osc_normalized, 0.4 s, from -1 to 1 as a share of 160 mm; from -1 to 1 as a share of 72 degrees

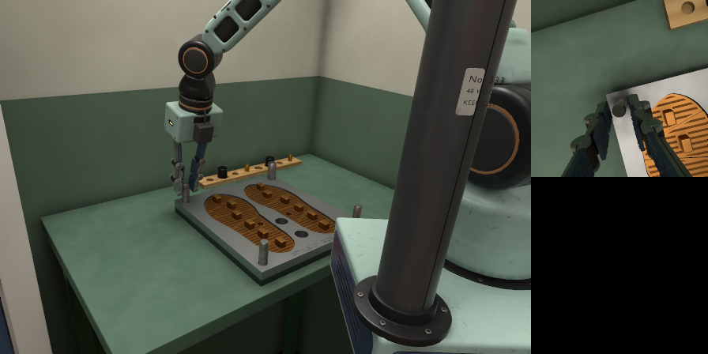R 409 424 926, 17 15 -97, 61 -79 -1, 24. Base. Camera -376 280 1284, 92 -3 -39, -1 -100 5

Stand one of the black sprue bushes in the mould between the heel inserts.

[0.008, -0.003, 0.091, 0.000, 0.000, 0.000, 0.65, 0.000, 0.000, 0.000]
